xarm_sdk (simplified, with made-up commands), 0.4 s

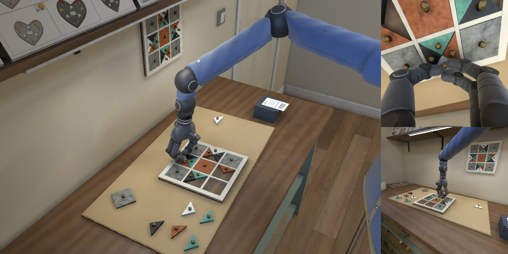R 819 -309 37, 8 1 -100, 51 86 5, 0, tips 0 -14 159, 15 13 161, -15 4 157. Base. Camera 444 764 1004, 24 -77 -58, -96 -29 -1
arm.set_servo_cartesian([818.8, -308.6, 36.9, 177.3, 3.8, 149.0])
arm.set_gripper_position(0)
arm.move_thumb(0.0, -13.7, 158.8)
arm.move_index(15.2, 12.9, 161.2)
arm.move_middle(-15.2, 3.5, 157.3)
base.move(0.0, 0.0, 0.0)

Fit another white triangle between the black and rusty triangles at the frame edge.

arm.set_servo_cartesian([820.0, -310.8, 32.0, 179.1, 0.1, 149.0])
arm.move_thumb(0.0, -6.0, 154.1)
arm.move_index(15.2, 1.2, 155.0)
arm.move_middle(-15.2, 4.1, 156.7)
